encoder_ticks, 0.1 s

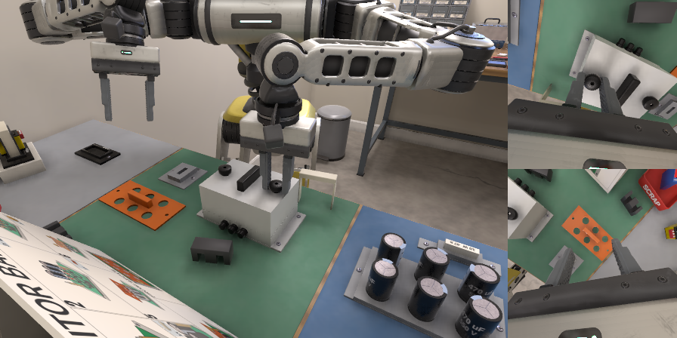R joints 91 56 -76 130 -100 93 37, 398 -181 192, 37 4 -93, 56 -81 19, 60. L joints 82 32 -82 101 -96 95 60, 436 106 101, 0 0 -100, -14 -99 0, 25. Torso joints 387. Base. Camera 863 171 408, -82 -20 -54, -22 97 -2
3085,2683,1188,3533,914,3106,2466,60,2982,2416,1119,3198,957,3129,2727,25,387,0,0,2048

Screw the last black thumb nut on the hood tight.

3085,2683,1187,3532,914,3106,2466,60,2986,2417,1111,3197,961,3123,2413,0,387,0,0,2048
